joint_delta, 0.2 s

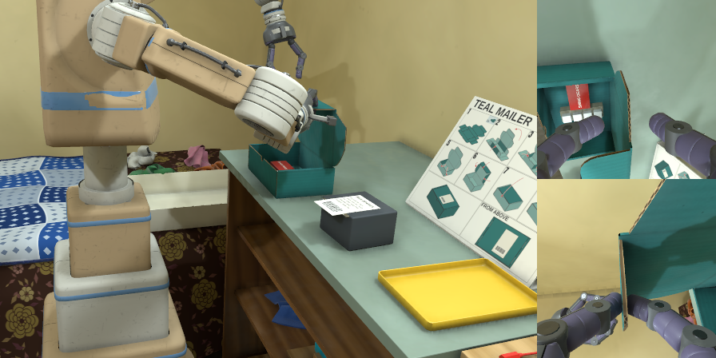R joints 73 48 -108 114 25 -12 -107, 485 -74 1034, 63 77 -8, -13 0 -99, 0, tips 0 -9 146, 0 5 145. L joints 122 25 -115 80 -59 27 -25, 518 175 1066, 22 -30 -93, 97 7 21, 35, tips 0 26 146, 0 -26 147. Torso joints 504. Base. Camera -78 -1314 1336, 33 88 -34, 94 -33 5

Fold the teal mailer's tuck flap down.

R413442479381649600365500t500516492i500484491 L501500500500499500500501t500500500i500500500 B500500500
